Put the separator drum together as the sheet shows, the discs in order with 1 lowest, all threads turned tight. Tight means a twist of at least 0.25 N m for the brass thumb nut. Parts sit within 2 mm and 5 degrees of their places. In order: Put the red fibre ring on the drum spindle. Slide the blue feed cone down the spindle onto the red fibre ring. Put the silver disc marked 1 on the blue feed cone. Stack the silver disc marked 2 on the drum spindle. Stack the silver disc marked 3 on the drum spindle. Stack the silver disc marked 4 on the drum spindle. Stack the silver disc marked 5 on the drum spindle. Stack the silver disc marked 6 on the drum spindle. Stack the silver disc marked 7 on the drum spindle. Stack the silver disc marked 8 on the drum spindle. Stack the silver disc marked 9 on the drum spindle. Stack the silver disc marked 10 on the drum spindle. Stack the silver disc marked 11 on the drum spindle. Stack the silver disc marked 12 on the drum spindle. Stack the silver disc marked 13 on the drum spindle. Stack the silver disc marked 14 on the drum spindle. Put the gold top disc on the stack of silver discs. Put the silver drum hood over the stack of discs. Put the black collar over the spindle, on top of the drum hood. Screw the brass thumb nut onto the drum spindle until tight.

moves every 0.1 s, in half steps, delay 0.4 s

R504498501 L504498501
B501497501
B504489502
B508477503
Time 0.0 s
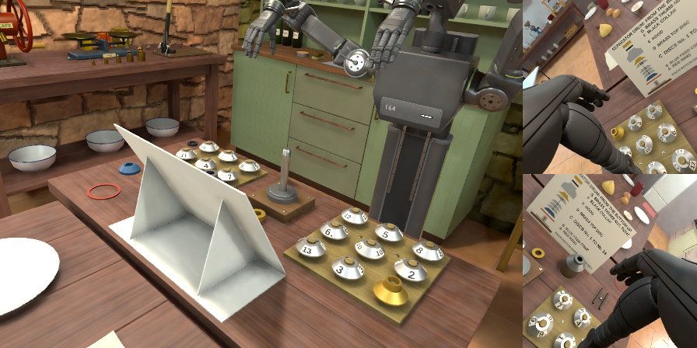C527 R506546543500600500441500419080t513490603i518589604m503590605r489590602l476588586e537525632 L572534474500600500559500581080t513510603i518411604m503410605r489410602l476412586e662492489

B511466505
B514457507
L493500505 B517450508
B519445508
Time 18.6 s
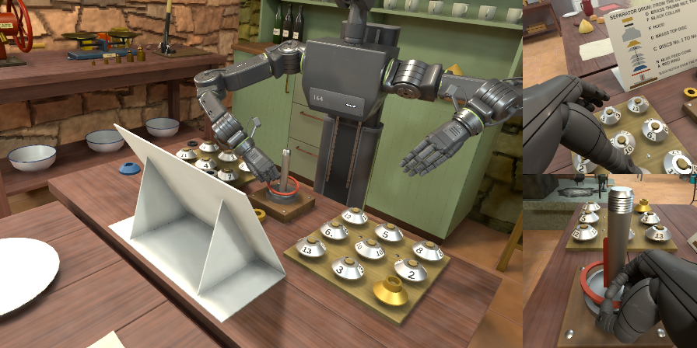C527 R520626500554579530546502411000t515530590i516544592m506537557r492535550l482534546e464583578 L592581446463587534568500574080t513510603i518411604m503410605r489410602l476412586e680554497

hold
R498498502
hold
hold
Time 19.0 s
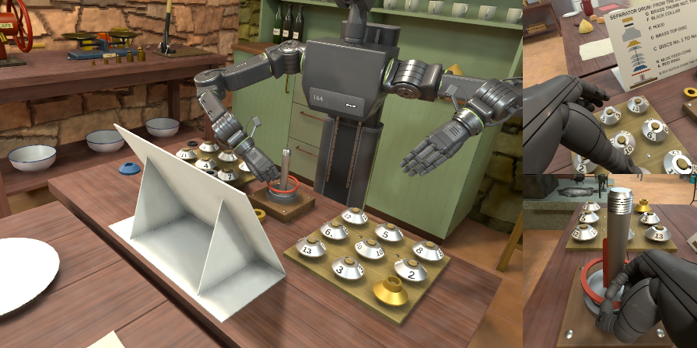C527 R520626500554579530546502411000t515530591i516544592m506537557r492535550l482534546e464583578 L592581446463587534568500574080t513510603i518411604m503410605r489410602l476412586e680554497

R500508500491500497500
R500520498487500494500
R500526500487500494500
R500526500
R500520502
R503514504
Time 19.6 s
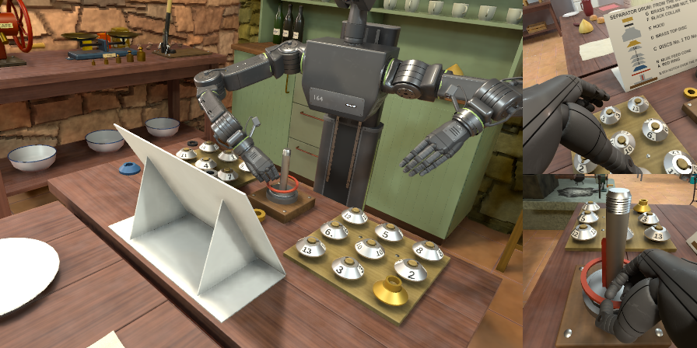C527 R520626500554579528546500411000t515530591i516544592m506537557r492535550l482534546e464584578 L592581446463587534568500574080t513510603i518411604m503410605r489410602l476412586e680554497

R505510505
R505508505
hold
hold
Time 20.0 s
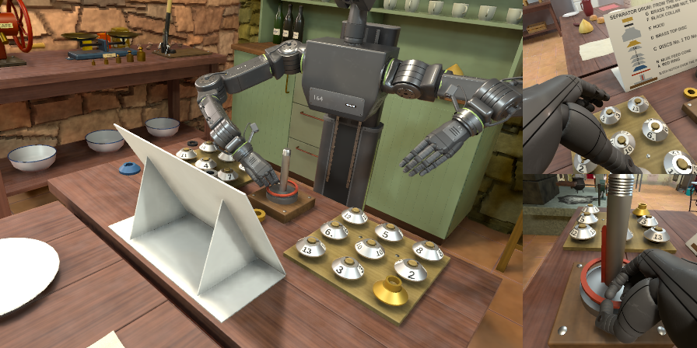C527 R520630499556579525546495411000t515530591i516544592m506537557r492535550l482534546e465587579 L592581446463587534568500574080t513510603i518411604m503410605r489410602l476412586e680554497

hold
hold
hold
hold
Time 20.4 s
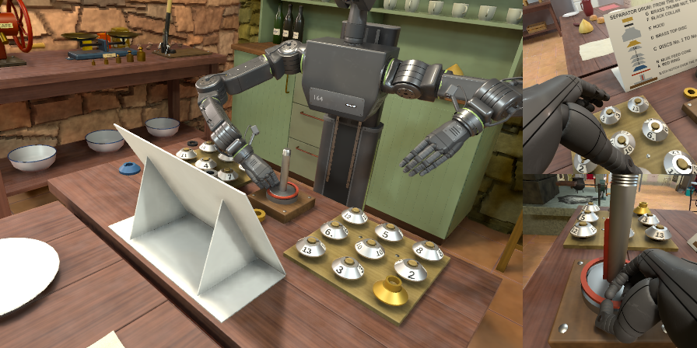C527 R521632500556579525546495411000t515530591i516544592m506537557r492535550l482534546e465587579 L592581446463587534568500574080t513510603i518411604m503410605r489410602l476412586e680554497

R503500504
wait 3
Rt500502499i500499499
Rt500499500i500499500
Ri500501500
Rt500498500i500502500
Rt500497500i500503500
Rt500497500i499504500
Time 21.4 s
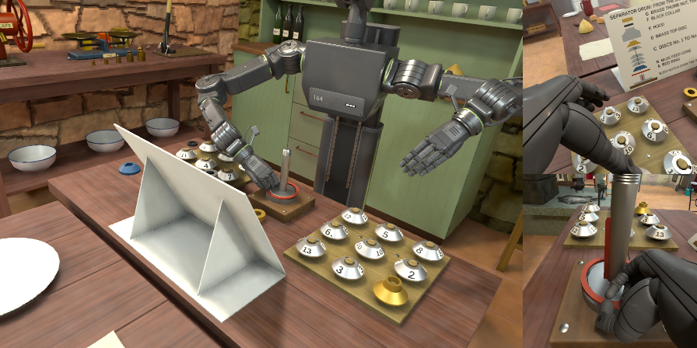C527 R521632500556579524546495411000t515529591i516544592m506537557r492535550l482534546e465587580 L592581446463587534568500574080t513510603i518411604m503410605r489410602l476412586e680554497

Rt500497500i499510500m500500502r500500502l500500501
R502498502500500500500t500499500i498510500l500499502
Ri498510501m500501503r499500502l500499503
Rt500501500i499509501m500500502r500500502
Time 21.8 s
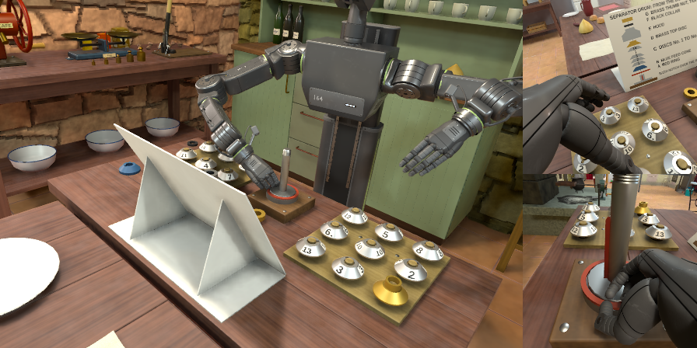C527 R521632500556579524546495411001t514527591i516545591m506537557r492535550l482534546e465587580 L592581446463587534568500574080t513510603i518411604m503410605r489410602l476412586e680554497

Ri499508502m500500502r500500502
Rm500500502l501500501
R504494499
R502486500i499506502r500499501
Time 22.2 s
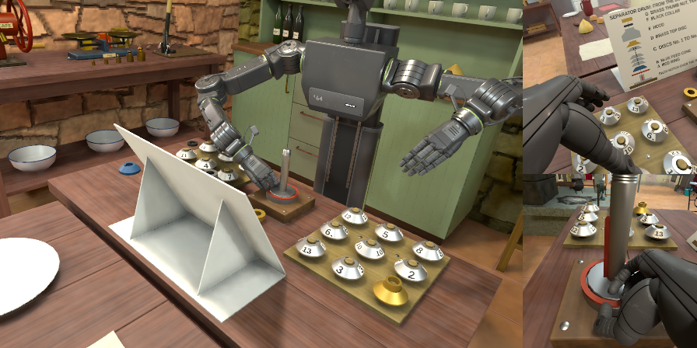C527 R520632500557579524545495411006t514526591i515552590m506537560r492535553l482533549e465587580 L592581446463587534568500574080t513510603i518411604m503410605r489410602l476412586e680554497

R494470499i499506502
R479454495i499505502
R462442490r500499501
R445436484i500499500
R447444482i501495499
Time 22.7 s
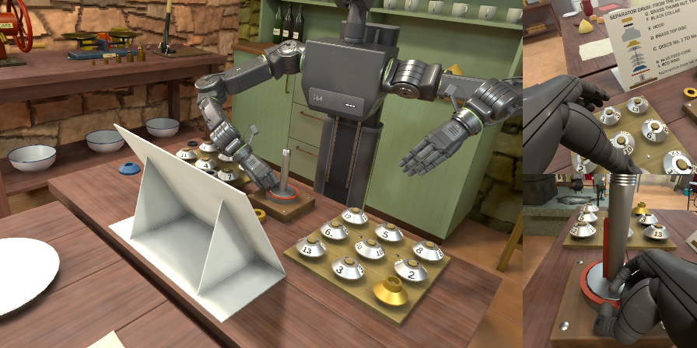C527 R520630500557579524545495411007t514526591i514555591m506537562r492534555l482533550e464587580 L592581446463587534568500574080t513510603i518411604m503410605r489410602l476412586e680554497

R464464489i501495499e496478490
hold
Ri500498500
hold
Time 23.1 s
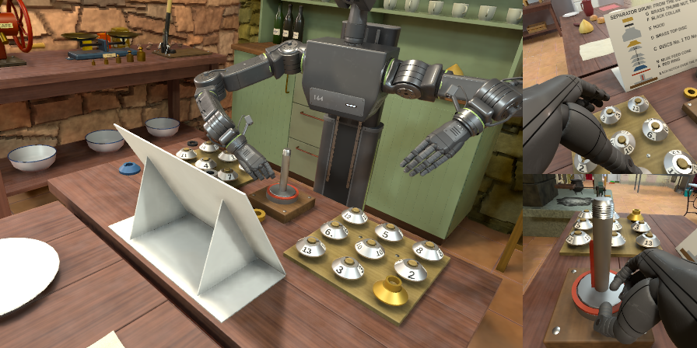C527 R512621497556579524545495411007t514526591i514555592m506537562r492533556l482533550e463583580 L592581446463587534568500574080t513510603i518411604m503410605r489410602l476412586e680554497

hold
hold
Rt500499501i500501501
Rt500494506i498508508
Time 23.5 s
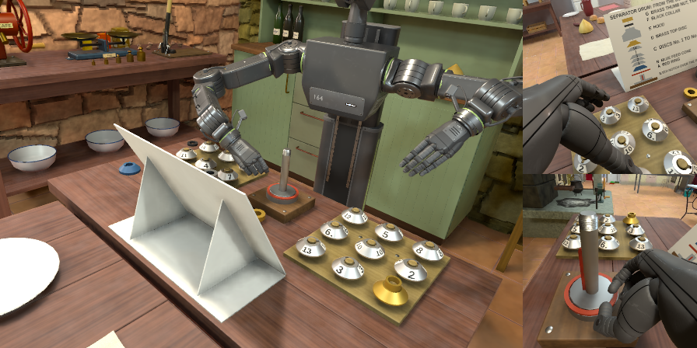C527 R511619497556579525546495411006t514527591i515553592m506537562r492533556l482533550e463581579 L592581446463587534568500574080t513510603i518411604m503410605r489410602l476412586e680554497

Rt500480513i498522513
Rt501469512i499531510
Rt499471506i500526503
Rt498482500
Rt498492499i500505499
hold
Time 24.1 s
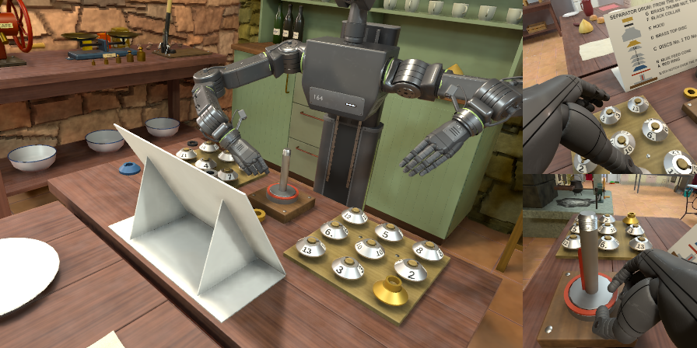C527 R511619497556579525546495411035t515508603i512575605m506537562r492533556l482533550e463581579 L592581446463587534568500574080t513510603i518411604m503410605r489410602l476412586e680554497

hold
R487498508500516500500t500501501i500498501
R474498514500530500500t500503501
R457498521502544500500
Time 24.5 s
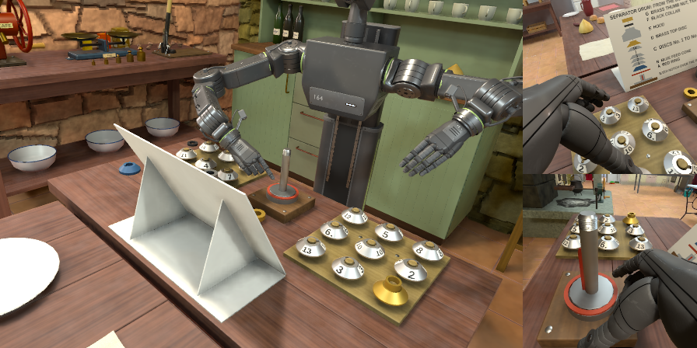C527 R511619497556579525546495411060t513490603i513588604m506537562r492533556l482533550e463581579 L592581446463587534568500574080t513510603i518411604m503410605r489410602l476412586e680554497

R445498527502548500500
R436498530502550500500
R430496533502550502500
R429494535504552501500
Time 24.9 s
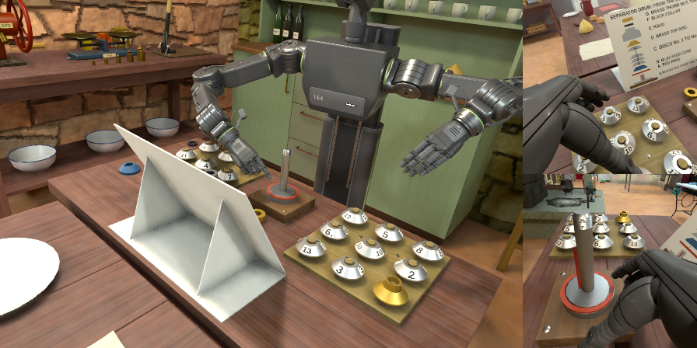C527 R507619498559579516531496405056t513493604i513586605m506537562r492533556l482533550e461580585 L592581446463587534568500574080t513510603i518411604m503410605r489410602l476412586e680554497

R427492536504552501500
R427490536502550500500
R427490536502550500500e493462570
R427490536502550500500
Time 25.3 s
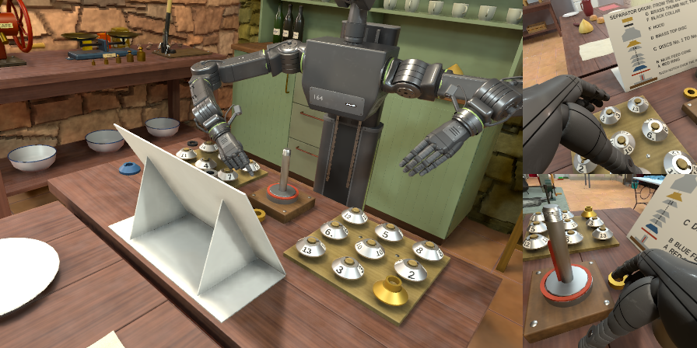C527 R496619503561579500504497400056t513493604i513586605m506537562r492533556l482533550e458577597 L592581446463587534568500574080t513510603i518411604m503410605r489410602l476412586e680554497

R427492536502550502500
R427492536502552502500
R427494536502552502500 L500498502
R429496535502552500500
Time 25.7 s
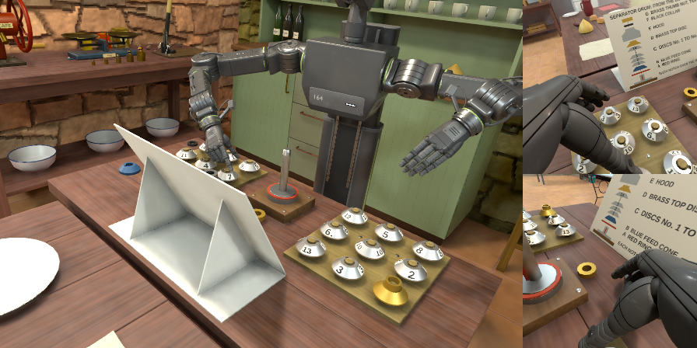C527 R484618507559579485476499403056t513493604i513586605m506537562r492533556l482533550e456571609 L592581446463587534568500574080t513510603i518411604m503410605r489410602l476412586e680554497

R429498535502550500500
R428500533502550500500
R428500533502550502500
R428502533502552502500
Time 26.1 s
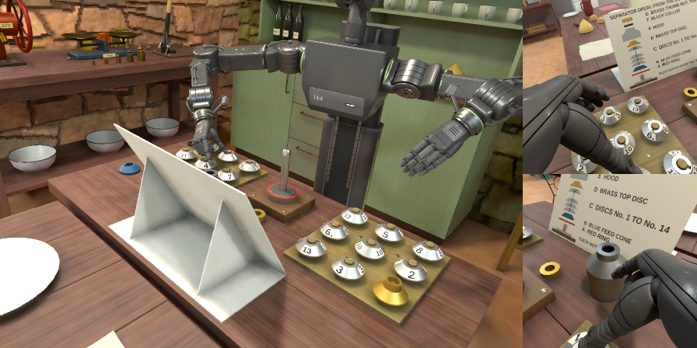C527 R473617512552580470450500413056t513493604i513586605m506537562r492533556l482533550e457567618 L592581446463587534568500574080t513510603i518411604m503410605r489410602l476412586e680554497

R428504533504552501500
R428508533502552500500
R428510531502552502500
R428512531502552502500
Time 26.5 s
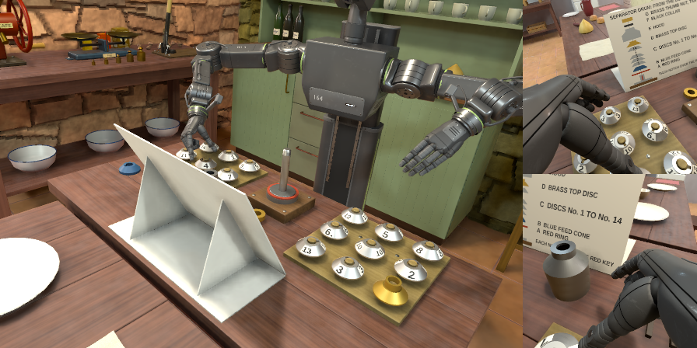C527 R461617517542581458429501430056t513493604i513586605m506537562r492533556l482533550e458566625 L592581446463587534568500574080t513510603i518411604m503410605r489410602l476412586e679554497

R430514533502552502500
R432514531502552502500
R432518531502552502500
R432518531502552502500
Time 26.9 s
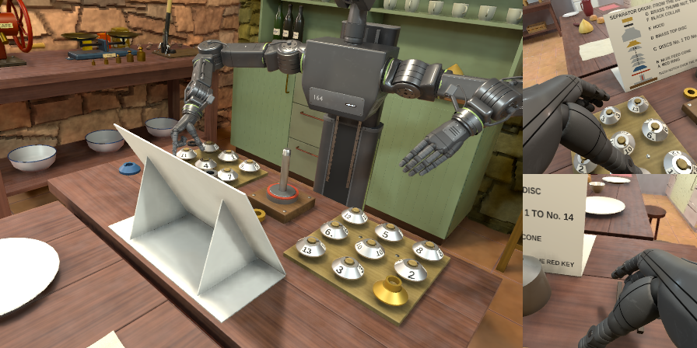C527 R451619521531581451414502449056t513493604i513586605m506537562r492533556l482533550e460565628 L592581446463587534568500574080t513510603i518411604m503410605r489410602l476412586e679554497

R432520531502552502500
R432520531502552502500
R434520530504552501500
R432522531504552501500
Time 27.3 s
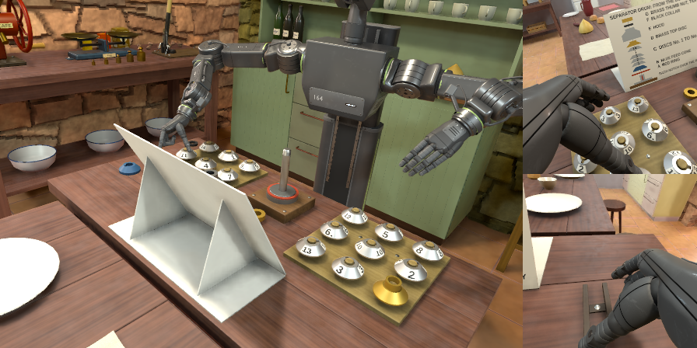C527 R439622526516582445403502475056t513493604i513586605m506537562r492533556l482533550e460566629 L592581446463587534568500574080t513510603i518411604m503410605r489410602l476412586e679554497

R434522529502552502500e494512473
R434520529502552502500
R434518529502552502500
R438518528504552501500
